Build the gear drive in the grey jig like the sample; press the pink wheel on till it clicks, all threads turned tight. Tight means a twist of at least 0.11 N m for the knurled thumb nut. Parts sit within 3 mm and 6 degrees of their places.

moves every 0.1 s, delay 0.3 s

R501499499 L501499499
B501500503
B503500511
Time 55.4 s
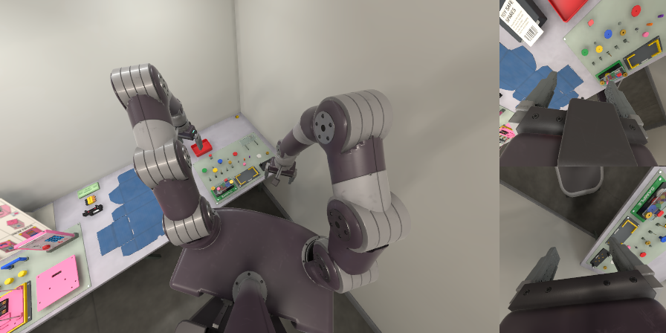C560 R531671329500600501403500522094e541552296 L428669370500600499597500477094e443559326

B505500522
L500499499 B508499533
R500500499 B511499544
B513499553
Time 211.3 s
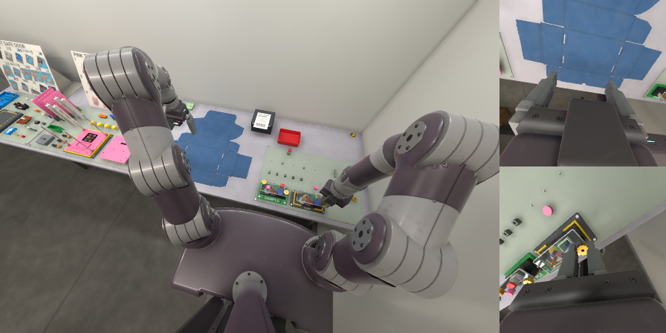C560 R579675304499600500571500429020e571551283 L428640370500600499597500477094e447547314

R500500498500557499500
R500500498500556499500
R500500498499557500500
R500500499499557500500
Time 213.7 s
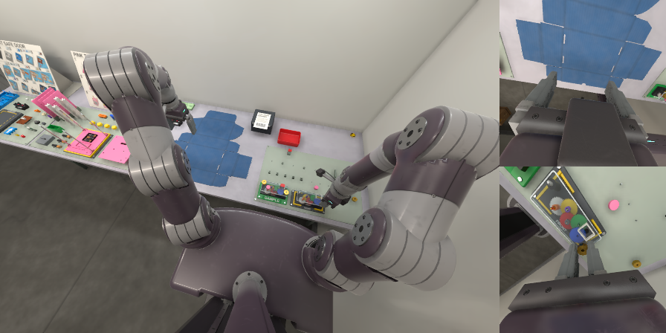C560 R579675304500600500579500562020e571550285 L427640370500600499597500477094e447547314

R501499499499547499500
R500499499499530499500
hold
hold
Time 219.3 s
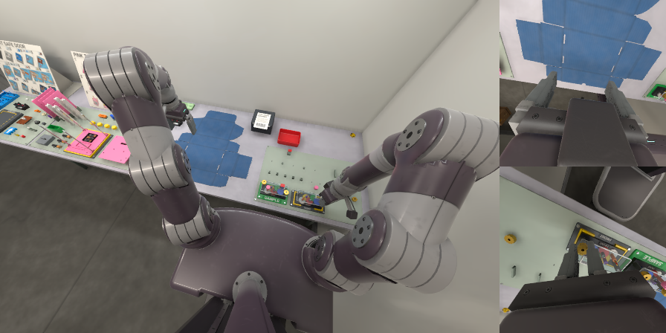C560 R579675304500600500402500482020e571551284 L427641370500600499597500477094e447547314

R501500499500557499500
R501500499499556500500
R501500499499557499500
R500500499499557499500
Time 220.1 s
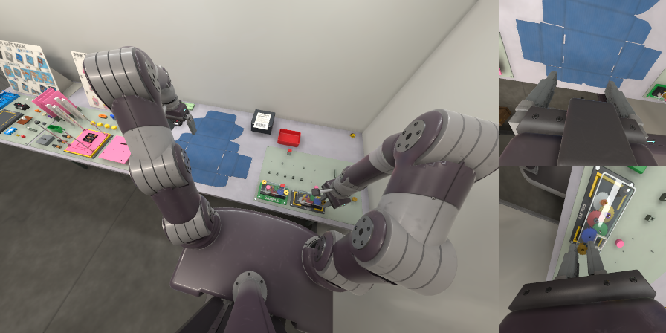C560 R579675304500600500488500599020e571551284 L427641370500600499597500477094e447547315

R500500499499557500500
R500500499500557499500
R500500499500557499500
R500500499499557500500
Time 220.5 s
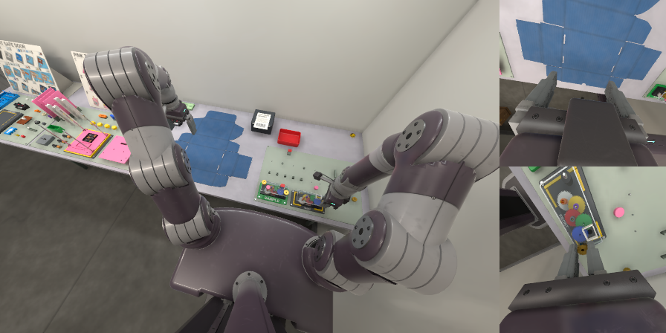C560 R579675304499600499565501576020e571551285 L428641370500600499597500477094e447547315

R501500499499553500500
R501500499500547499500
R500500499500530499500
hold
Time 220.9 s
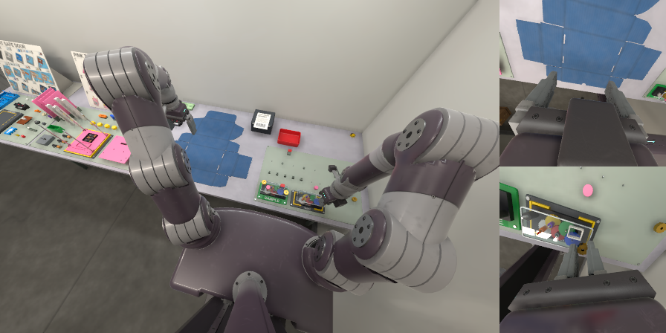C560 R579675304499600499600501507020e571551285 L428641370500600499597500477094e447547315

hold
R501499499500500500500
hold
hold
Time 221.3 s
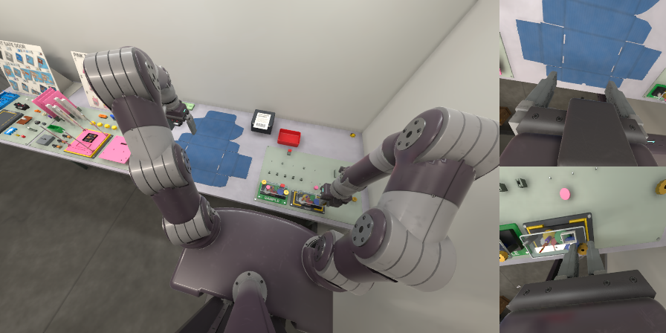C560 R579675304500600500598500481020e571551285 L427641370500600499597500477094e447547315

hold
hold
R500500498500492500510
R500500498500482500508
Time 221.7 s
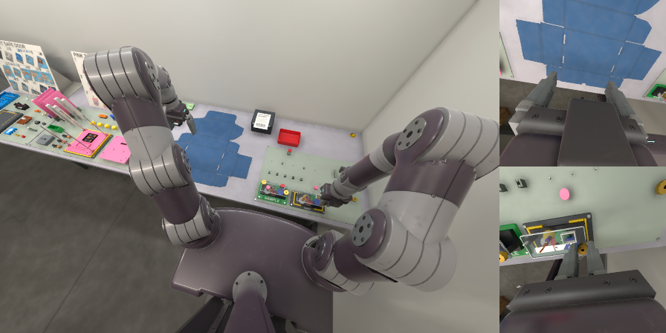C560 R579675304499600500598500480020e571551285 L427641370500600499597500477094e447547314

R500500499500467500500
R500499499501454501500
R500499499501447501500
R500499499501445501500
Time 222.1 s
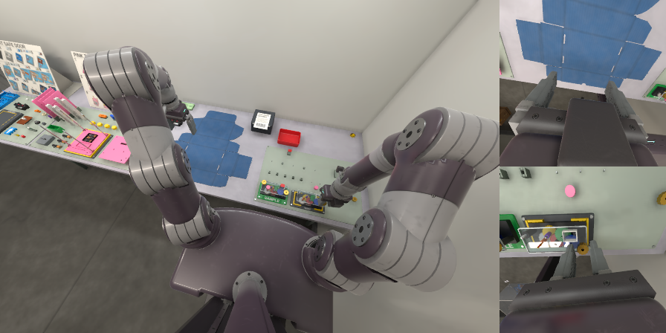C560 R579676303500600499600500498028e571551285 L427641370500600499597500477094e447546314

R500500499500445500500
R500500499500445500500
R500499499501445501500
R500499499501445501500
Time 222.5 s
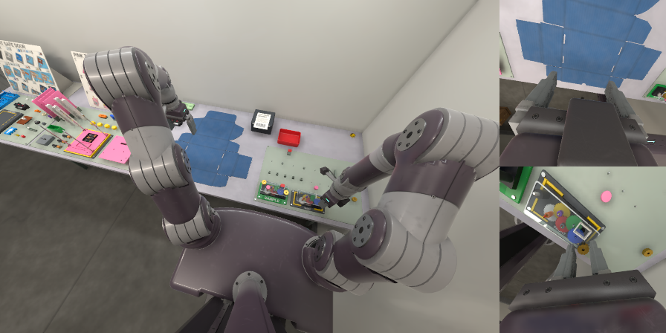C560 R579676303500600500574501567028e571551285 L427641370500600499597500477094e447547314

R499500498500446501500
R497501497499445501500
R494502495499445501500
R491502493498444501500
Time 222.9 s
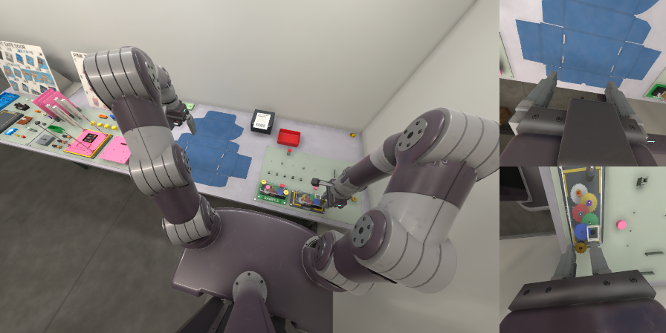C560 R580675304500600501495499600029e570550284 L427640370500600499597500477094e446547314

R493501498499443501500
R499499500500444501500
R501500499500448501500
R501500499500455501500
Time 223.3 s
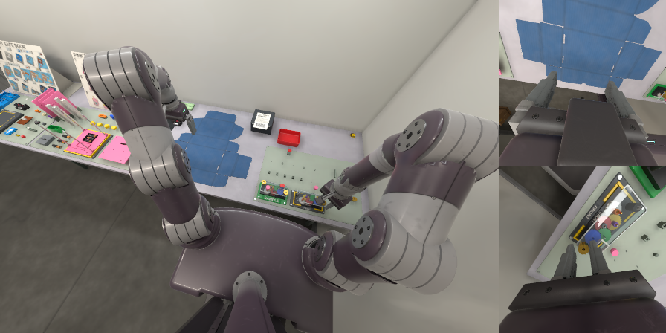C560 R579675303500600500433500574028e571551284 L427641370500600499597500477094e447546314

R501500499500472501500
R500499499500489500500
hold
hold
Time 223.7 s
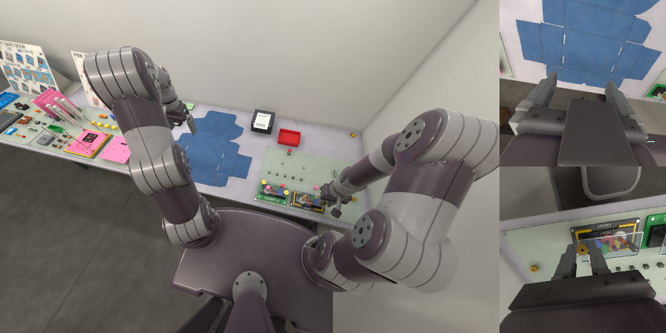C560 R579676304500600500401500514028e571551285 L427641370500600499597500477094e447547314

R501500499500507500482
R501500499500515500500
R500499499500529500500
R500499499500540500500
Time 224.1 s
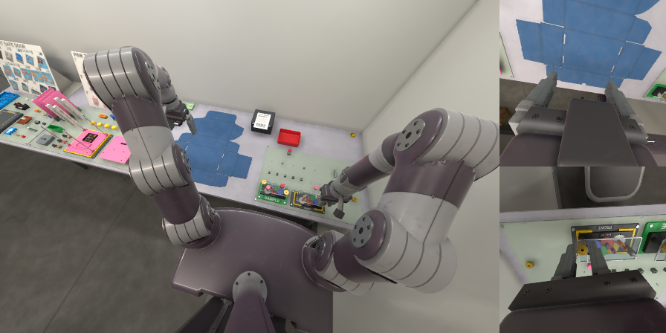C560 R579676304500600499401500512027e571551285 L427641370500600499597500477094e447547314

R500499499500546499500
R500500499500548499500
R500500499500547500500
R501500499500547500500
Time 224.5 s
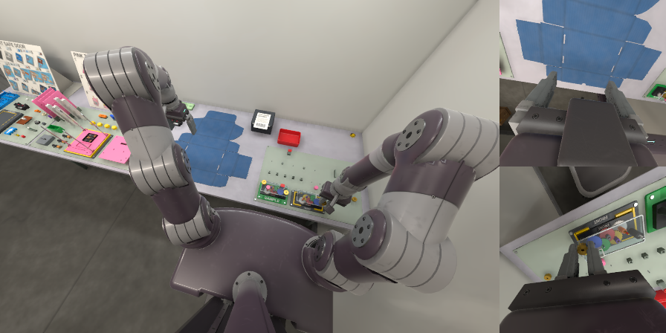C560 R579675303500600500420500560020e571551285 L427641370500600499597500477094e447547314

R501499499499545499500e500501499
R500499499499540499500
R500500499500530500500
R500500499500522500500
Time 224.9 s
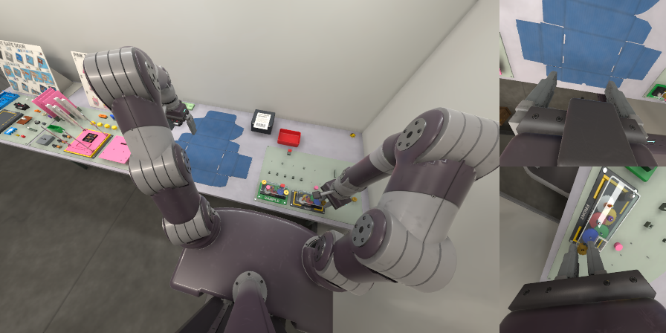C560 R579675303500600500475500597020e571551285 L428641370500600499597500477094e447546314

R501500499500518500500
R500500499500517500500
R500500499500517500500
R500499499499516500500
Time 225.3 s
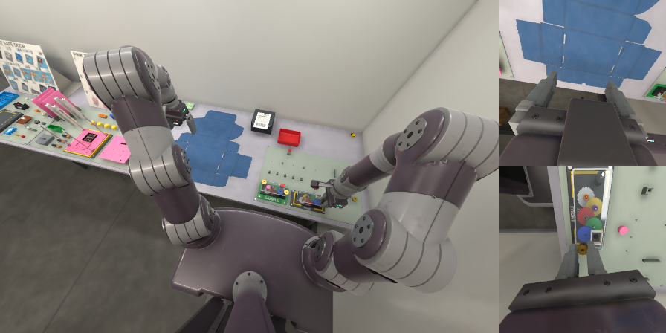C560 R579675304500600500508500600020e571550285 L427640370500600499597500477094e447546314

R500499499499516500500
R500500498500517500500
R500500498500517499500
R500500498500516500500
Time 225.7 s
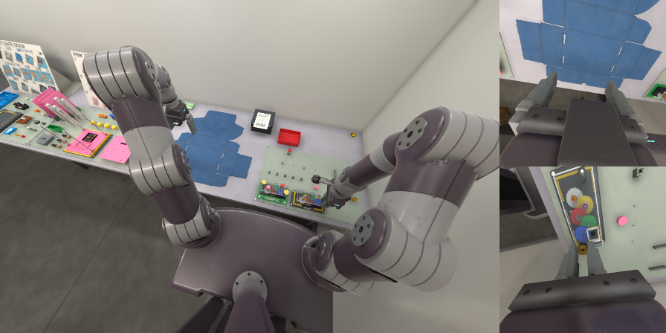C560 R579675304499600499534501594020e571550285 L427640370500600499597500477094e447546314

R500500499500510500500
hold
hold
R500499499500501500500
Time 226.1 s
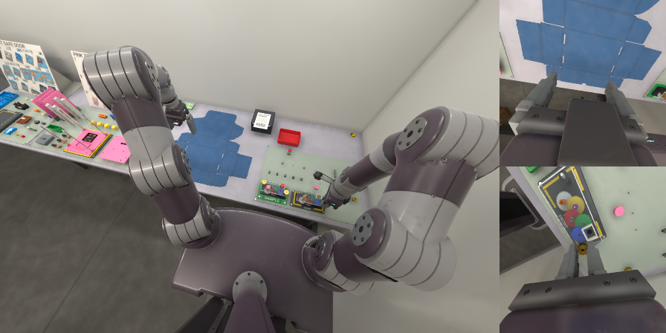C560 R579675303500600500552500586020e571550285 L427640370500600499597500477094e447546314

hold
hold
hold
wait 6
R500499499500506500500
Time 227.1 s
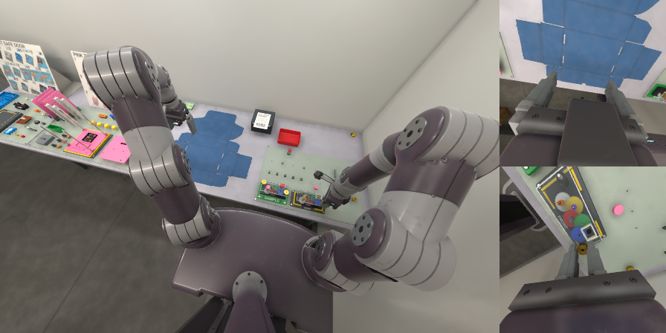C560 R579675303500600500553500585020e571550285 L427640370500600499597500477094e447546314

R500499499500512500500
R500499499500514500500
R501499499500514500500
R501499499500509500500
hold
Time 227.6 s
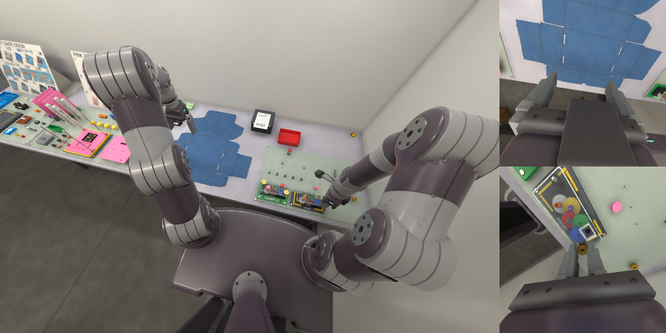C560 R579675303500600500562500578020e571550285 L427640370500600499597500477094e447546314

hold
R500500499500501500500
hold
hold
hold
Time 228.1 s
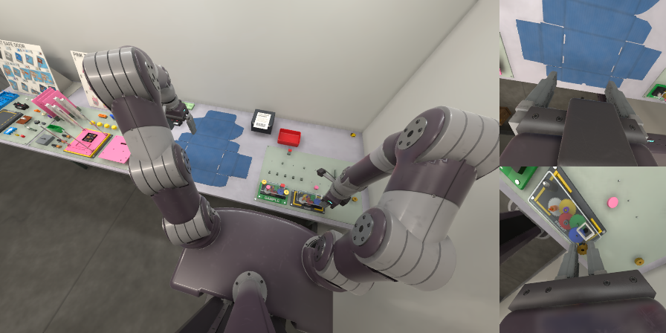C560 R579675303500600500568500573020e571550285 L427640370500600499597500477094e447546314

hold
hold
R500499499500501500510
hold
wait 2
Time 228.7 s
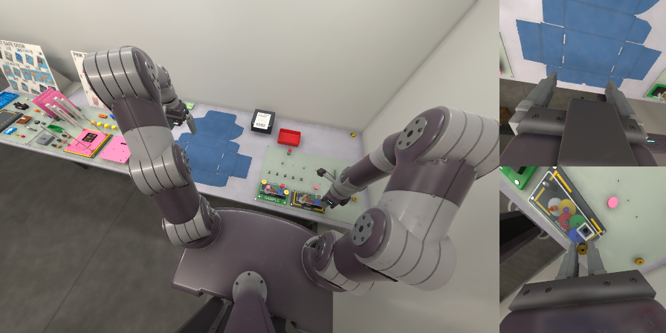C560 R579675303500600500568500573020e571550285 L428640370500600499597500477094e447546314

hold
hold
R500493499500500500503
R501486499500499500500
R504482500500495500500
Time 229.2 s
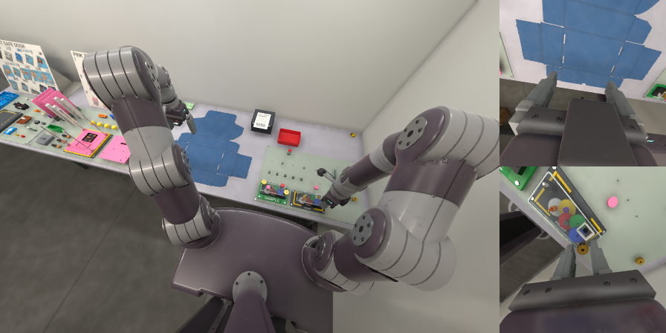C560 R579675303500600500569500572030e571550285 L427640370500600499597500477094e447546314

R508484500500488500500
R519490503500473501500
R529497505500458501500
R536500507501449501500
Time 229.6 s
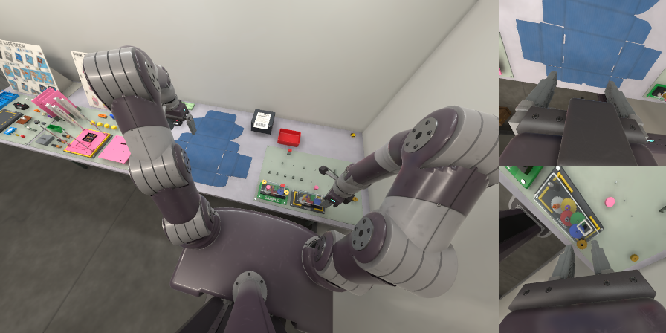C560 R580670304500600500565500576033e570547281 L428640370500600499597500477094e447546314

R539500508501445500500
R540500507501443500500
R540503507501442499500
R540513508501442499500
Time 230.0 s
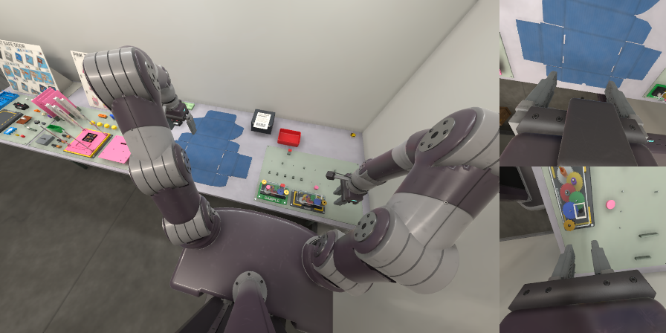C560 R594668307499600500500500600033e577548281 L427640370500600499597500477094e447546314

R541524508501443500500
R538532507500447500500
R534533506501453499500
R522523504501468499500
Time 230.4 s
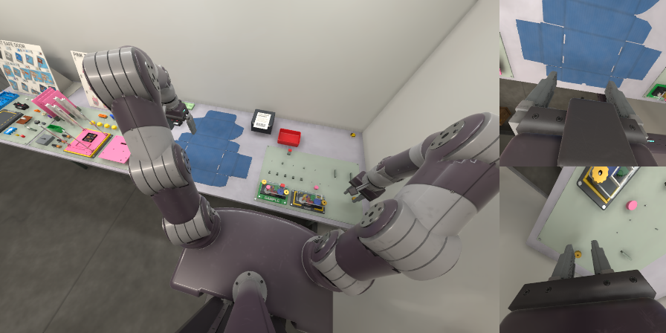C560 R611673311499600500427499568033e588555285 L428640370500600499597500477094e447546314

R511512501501483499500
R504504500500493499500
hold
hold
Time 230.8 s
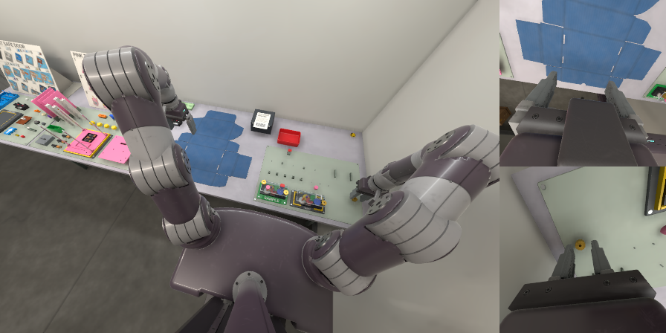C560 R620683312499600500404499527033e596563288 L427640370500600499597500477094e446546314

hold
hold
hold
hold
hold
